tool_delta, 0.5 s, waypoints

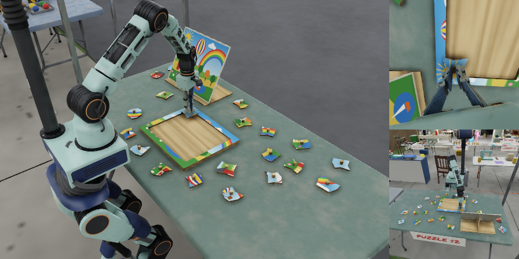R -59 965 1477, 0 100 -1, -58 0 -82, 12. Base. Camera 1019, -2 59 80, 100 3 0

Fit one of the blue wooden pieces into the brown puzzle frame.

R498502504500500500489 B500500500
